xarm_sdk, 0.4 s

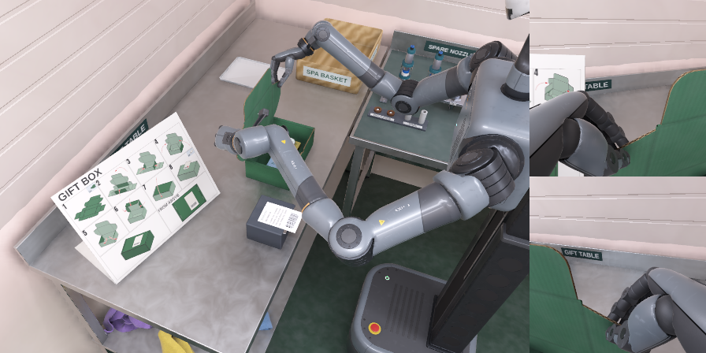R 699 -227 199, 0 61 -79, 100 -1 -1, 0, tips 17 39 123, 24 55 124, 6 54 125, -13 53 121. L 705 87 201, 0 -61 -79, -100 0 0, 0, tips 17 -38 123, 24 -54 124, 6 -54 125, -13 -52 121. Base. Camera 262 949 1099, 26 -62 -74, -93 -38 0
right.set_servo_cartesian([698.8, -226.9, 199.3, -179.5, -37.7, 88.9])
right.set_gripper_position(0)
right.move_thumb(17.0, 39.4, 123.3)
right.move_index(24.2, 54.8, 123.9)
right.move_middle(5.6, 54.1, 124.6)
right.move_ring(-13.1, 53.0, 121.0)
left.set_servo_cartesian([704.9, 86.5, 200.5, 179.9, -37.6, -90.1])
left.set_gripper_position(0)
left.move_thumb(16.9, -38.2, 123.3)
left.move_index(24.1, -53.9, 124.5)
left.move_middle(5.6, -53.7, 124.7)
left.move_ring(-13.0, -51.6, 121.2)
base.move(0.0, 0.0, 0.0)

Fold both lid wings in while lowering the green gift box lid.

right.set_servo_cartesian([688.3, -225.0, 198.2, -179.6, -37.7, 77.1])
right.move_thumb(18.0, 50.7, 119.2)
right.move_index(24.2, 48.6, 122.1)
right.move_middle(5.6, 50.0, 122.8)
right.move_ring(-13.2, 51.6, 120.5)
left.set_servo_cartesian([693.4, 84.7, 200.3, 180.0, -37.6, -77.6])
left.move_thumb(18.0, -46.4, 120.5)
left.move_index(24.1, -50.0, 123.0)
left.move_middle(5.6, -51.0, 123.4)
left.move_ring(-13.2, -49.7, 121.0)
